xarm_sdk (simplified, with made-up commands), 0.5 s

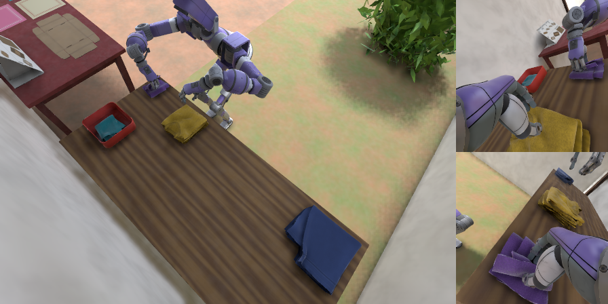R 521 -85 38, 0 -11 -99, 1 99 -11, 28, tips 15 26 124, 21 69 125, 4 69 126, -13 68 121. L 505 258 192, 16 -13 -98, -76 61 -21, 32, tips 15 -24 124, 21 -70 125, 4 -71 125, -12 -71 122. Base. Camera 977 944 1196, -35 -28 -89, -70 71 6
right.set_servo_cartesian([521.2, -84.7, 38.4, -173.8, 0.0, 179.4])
right.set_gripper_position(252)
right.move_thumb(15.0, 25.6, 124.4)
right.move_index(21.2, 69.1, 124.9)
right.move_middle(4.2, 69.1, 125.5)
right.move_ring(-12.5, 68.3, 121.5)
left.set_servo_cartesian([505.3, 258.1, 192.1, -168.0, 0.1, -128.7])
left.set_gripper_position(281)
left.move_thumb(15.0, -23.6, 124.1)
left.move_index(21.0, -70.0, 125.4)
left.move_middle(4.0, -70.5, 124.9)
left.move_ring(-12.3, -70.5, 121.8)
base.move(0.0, 0.0, 0.0)

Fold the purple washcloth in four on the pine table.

right.set_servo_cartesian([520.8, -110.4, 43.0, -170.6, -0.1, 179.5])
right.set_gripper_position(153)
right.move_thumb(15.8, 33.5, 122.9)
right.move_index(21.2, 66.1, 124.9)
right.move_middle(4.2, 67.1, 124.5)
right.move_ring(-12.5, 64.1, 121.5)
left.set_gripper_position(280)
left.move_thumb(14.9, -22.8, 124.0)
left.move_index(21.1, -70.4, 125.1)
left.move_ring(-12.2, -70.2, 122.0)
base.move(0.1, 0.1, 0.0)
